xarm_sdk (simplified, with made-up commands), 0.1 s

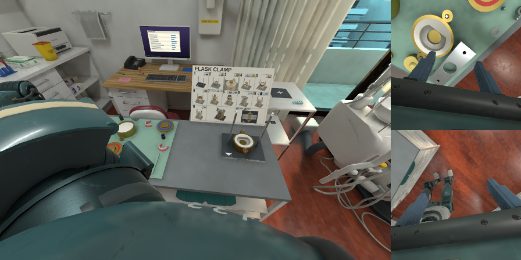R 373 -303 476, 0 0 -100, 0 -100 0, 110. L 18 705 119, 0 0 -100, -47 -88 0, 72. Base. Head 42 45. Camera 90 54 545, 53 47 -71, 67 -74 0
right.set_servo_cartesian([373.0, -303.3, 476.0, -180.0, -0.1, -0.1])
right.set_gripper_position(850)
left.set_servo_cartesian([17.9, 705.3, 119.4, -180.0, -0.2, -28.0])
left.set_gripper_position(557)
base.move(0.0, 0.0, 0.0)
head.move(42.1, 45.0)

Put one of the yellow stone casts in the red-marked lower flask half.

right.set_servo_cartesian([372.9, -303.1, 475.6, -180.0, 0.0, -0.1])
left.set_servo_cartesian([-19.1, 743.3, 105.4, -180.0, -0.2, -32.5])
base.move(-0.1, 0.1, 0.0)
